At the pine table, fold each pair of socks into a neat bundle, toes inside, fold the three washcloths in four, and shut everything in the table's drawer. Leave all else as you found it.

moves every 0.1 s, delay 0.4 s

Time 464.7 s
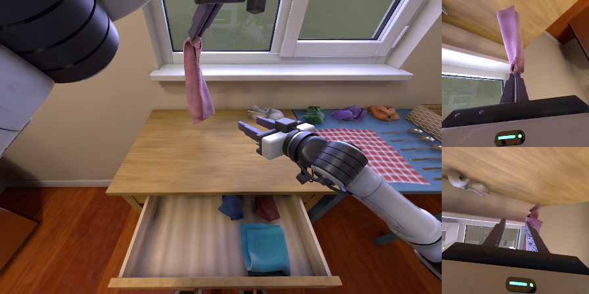C545 R521571348460531586409500458054e607585260 L480520376449565556426500433005e464501289 E500545

R477505500494499505500e489495518
R470506499492499505500e485493523
R464506498491499505500e481490528
R460507497490499505500e479485531
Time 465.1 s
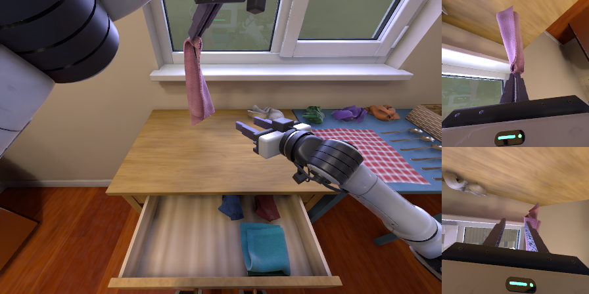C545 R518571349459533585409496458054e606585262 L480520376449565556426500433005e464501289 E500545

R458509495489500504500e476480534
R458509493489500502500e474475535
R460509491490501500500e472470534
R465509492492503497500e470465532
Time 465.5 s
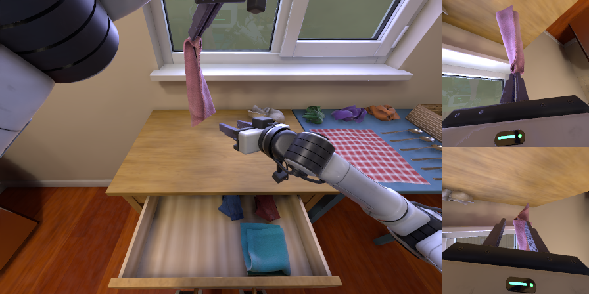C545 R504574348455539580411484458054e599582272 L480520376449565556426500433005e464501289 E500545

R471509494494505495500e468460529
R479508498497508494500e469458525
R488506502499510493500e469454521
R496503506502511492500e470454516
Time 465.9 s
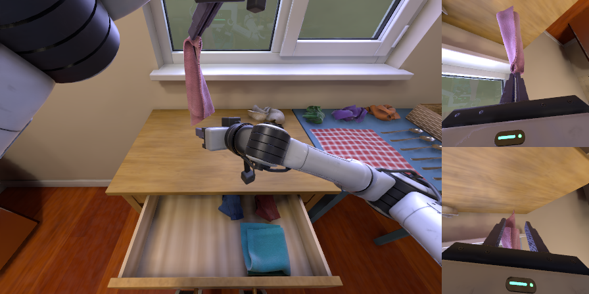C545 R486578345456550574410476463054e588572287 L480520376449565556426500433005e464501288 E500545

R502498510505511493500e471457510
R507493512507512493500e473460506
R511489514509512494500e476462502
R512487515509511495500e479464500
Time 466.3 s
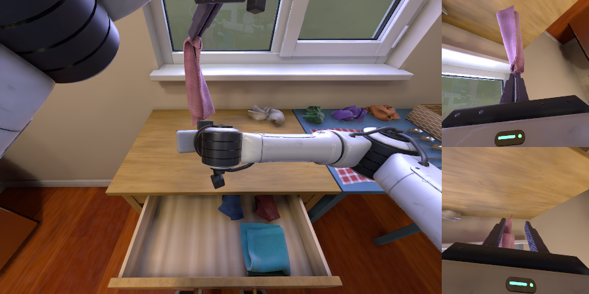C545 R478581345472556578404485476054e573553298 L480520376449565556426500433005e464501289 E500545

R512485514509509497500e482471498
R510485511508507498500e488479498
R508489508506506498500e491486498
R505493505504504499500e493489498
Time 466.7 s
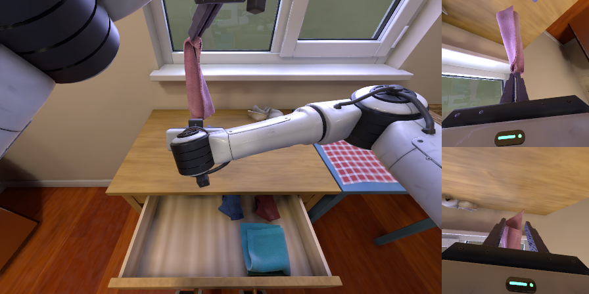C545 R482578351492548587400496493054e562535302 L480520376449565556426500433005e464501289 E500545

R502497502e497495499
Re500499500
hold
hold
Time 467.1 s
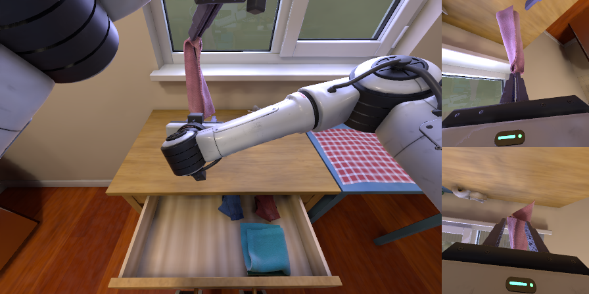C545 R486572356503538592400500503054e556525301 L480520376449565556426500433005e464501289 E500545

hold
hold
hold
hold
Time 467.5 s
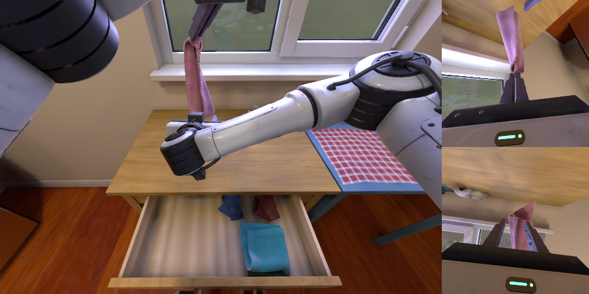C545 R486572356504537593400500504054e555524300 L480520376449565556426500433005e464501289 E500545

hold
R500502506e498495499
R500505514e497491498
R500506519e498496499
R500507520
R500507518
R500506515
R500503509
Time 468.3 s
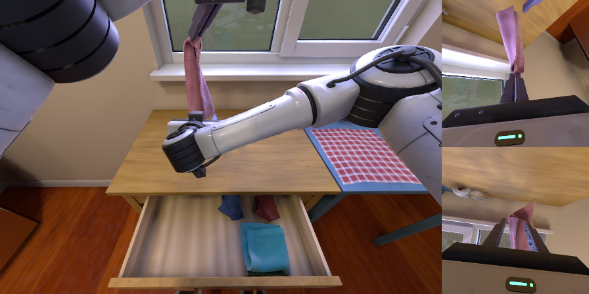C545 R486573359504537593400500504054e554522300 L480520376449565556426500433005e464501289 E500545

hold
hold
R500500500500500499460
R500500500500500499460
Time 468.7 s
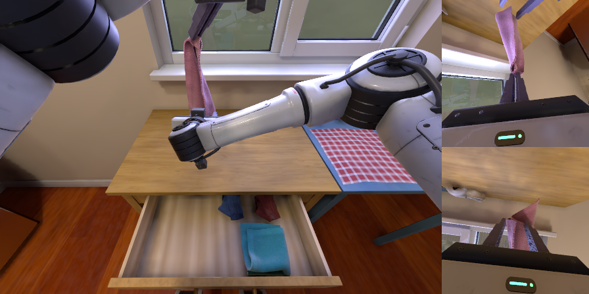C545 R486576367504537593400500504054e553523300 L480520376449565556426500433005e464501289 E500545

R500500500500500500460
hold
R500500500500500500462
hold
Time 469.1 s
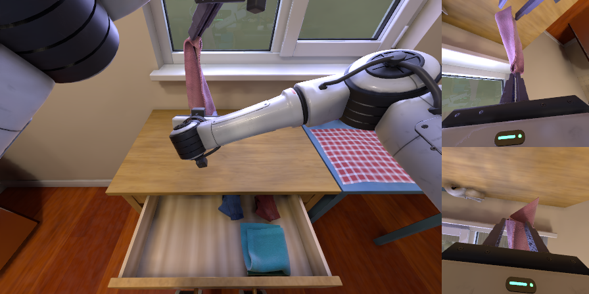C545 R486576368504537593400500504054e553524300 L480520376449565556426500433005e464501289 E500545

hold
hold
hold
hold
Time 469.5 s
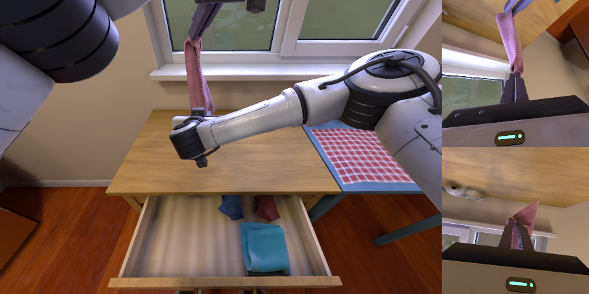C545 R486576368504537593400501504014e553524300 L480520376449565556426500433005e464501289 E500545

hold
hold
hold
hold
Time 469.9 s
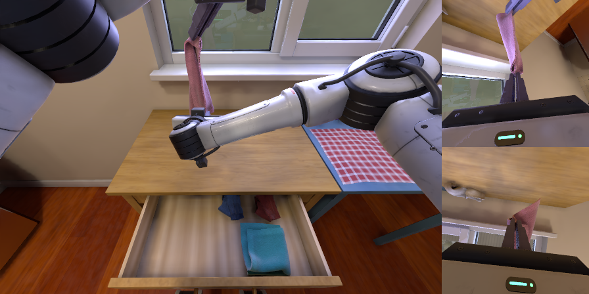C545 R486576368504537593400501504006e553524300 L480520376449565556426500433005e464501289 E500545

hold
hold
hold
hold
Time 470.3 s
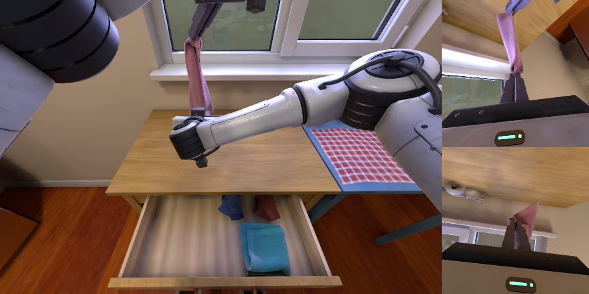C545 R486576368504537593400501504006e553524300 L480520376449565556426500433005e464501289 E500545

hold
hold
R503499498499499499500 L500500498500501500500
R506498496498498498500 L499501495500502500500
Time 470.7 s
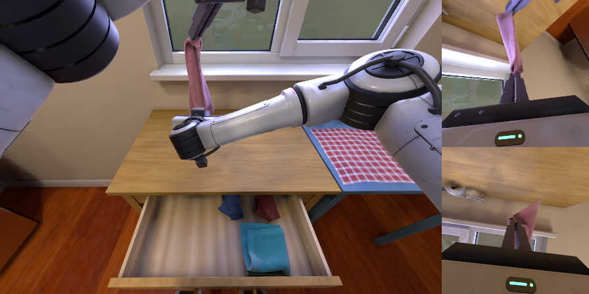C545 R486576368504537593400501504006e553524300 L480520376449565556426500433005e464501289 E500545

R508496494498497498500 L498501493499503499500
R509495493498496497500 L497501492499504499500
R512494492497495496500 L496501491499505500500
R514493490497494495500 L496502489498506500500
R516492489496494494500 L496503488498507499500
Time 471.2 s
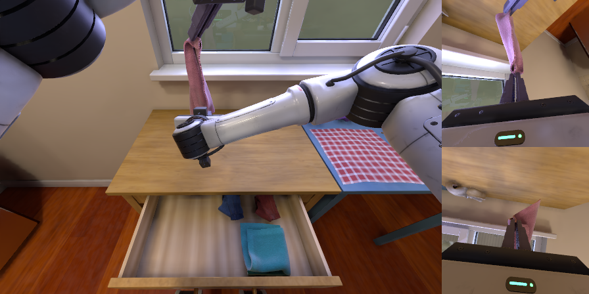C545 R488575366503539592400502502006e555522300 L480520374450565557424500435005e461500289 E500545

R517492489496494493500 L495503486498507499500e470495500
R518490489496493493500 L494504486498507499500e471492497
R520489488496493493500 L494505485498508499500e471491495
R521487487495492493500 L493506485498508499500e471494495
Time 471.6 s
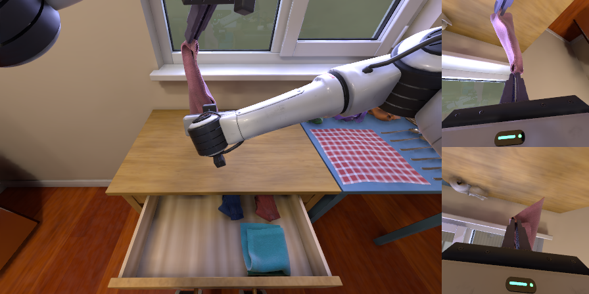C545 R493573362498543590401509493006e564517299 L479521370456567560419499442005e450499291 E500545

R521487488495492493500 L492507485497508499500e472495494
R521486488495492493500 L493508484497508500500e473494492
R521485487495492493500 L493509483498508500500e473497493
R520483487495492493500 L494510483498509499500
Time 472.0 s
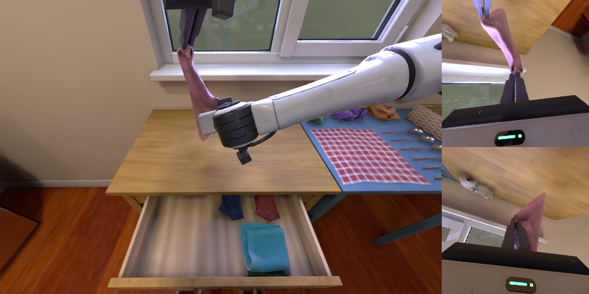C545 R502568357493549587403518482006e575510295 L476522364464568564412499452005e436496290 E500545

R519483488495492493500 L495510484497509499500
R518482488495492492500 L496512484497509499500
R518481488495492492500 L497512483497508499500
R516481488496492493500 L498512483498508499500
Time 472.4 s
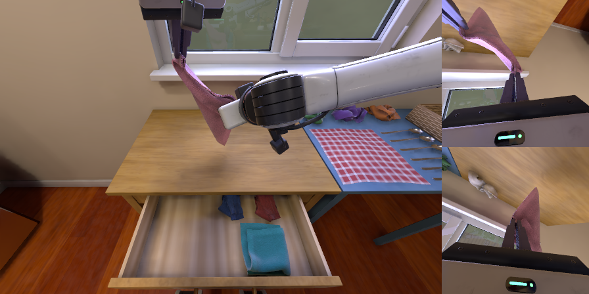C545 R511561351488556582409526468006e589504288 L473526356473570566407499464005e423494288 E500545

R515482489496493493500 L500512484498508499500
R514483489495493493500 L501511484498508500500
R512483489495492493500 L501510485498508500500
R511485488496492493500 L502509486497508499500
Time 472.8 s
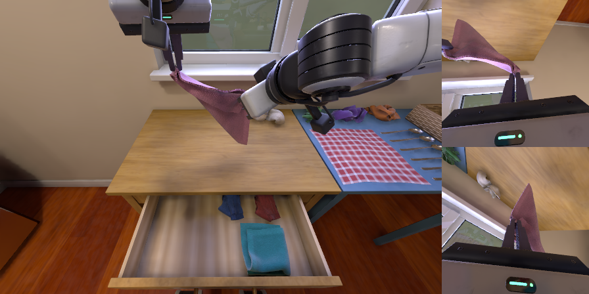C545 R519553346484563576417533455006e600499278 L471531349483573566403499476005e413497286 E500545

R509487489496493493500 L503508486497507499500
R508488491497494494500 L502507488498506500500e491501495
R507490493497495495500 L502506490499505500500
R505491494498497497500 L502505492499504500500
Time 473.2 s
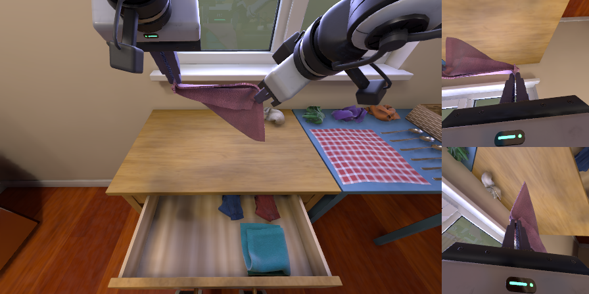C545 R525546341483570569426537444006e607497270 L472536342492575566401499489005e405500284 E500545

R504494496498498498500 L501504494499503500500
R503497498499499498500 L500502497
hold
L499501500
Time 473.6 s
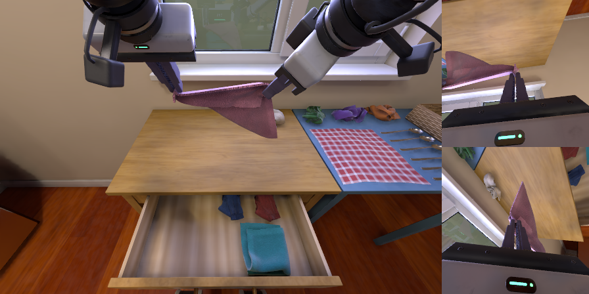C545 R528540337482575564435540436006e609496267 L473538337499576565400500498005e401501283 E500545

R501500501500500500500
hold
hold
hold
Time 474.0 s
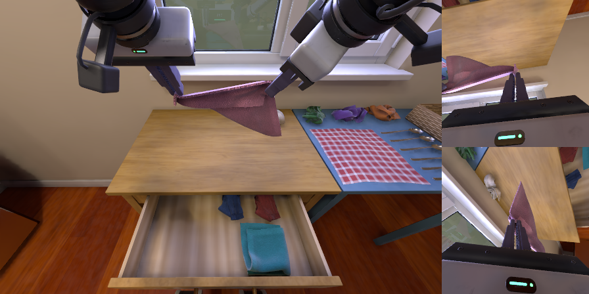C545 R528539335483576563436540434006e610495266 L474539336501576565400500500005e400502282 E500545

hold
R500503502501502501500 L498498503500499500500
R498506505502503502500 L497497506500497501500
R496509507503504503500 L496495509501495501500
